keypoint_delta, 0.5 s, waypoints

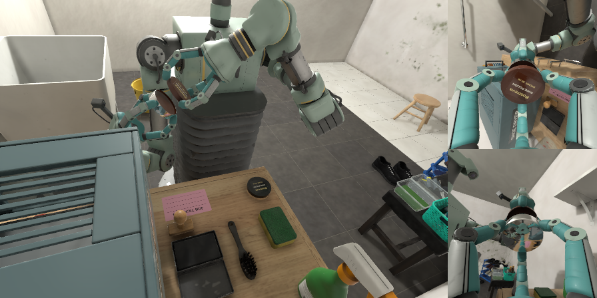R -118 310 463, 76 -64 12, 31 20 -93, 61, tips 0 -38 145, 33 20 146, -34 19 146. L -70 267 470, -76 64 -12, 34 54 77, 67, tips 0 42 146, 35 -21 146, -35 -21 146. Camera 562, 7 68 73, 99 -11 0

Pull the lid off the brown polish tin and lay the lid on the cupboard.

R500500500505504486495498514t500540481i453472467m550476468 L511502497496492489505508512t500459482i453531468m546532468
